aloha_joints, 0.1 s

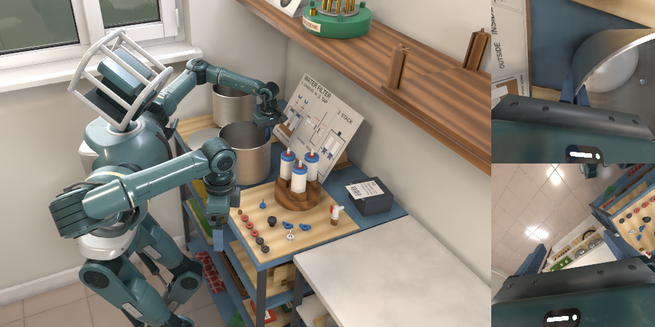R joints -5 127 29 107 -48 97 -149, 347 -333 350, 0 0 -100, 0 100 0, 110. L joints 111 70 -113 98 -84 86 -36, 446 407 123, 0 1 -100, -87 -48 -1, 3. Torso joints 381. Base. Camera 452 -1111 1108, -5 81 -59, 100 6 0
[1.934, 1.230, -1.976, 1.703, -1.473, 1.498, -0.620, 0.03, -0.092, 2.209, 0.511, 1.861, -0.846, 1.699, -2.602, 1.00, 0.381, 0.000, 0.000, 0.000]

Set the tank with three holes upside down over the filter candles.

[1.960, 1.288, -1.966, 1.756, -1.477, 1.543, -0.463, 0.00, -0.089, 2.207, 0.510, 1.863, -0.847, 1.700, -2.602, 1.00, 0.381, 0.000, 0.000, 0.000]
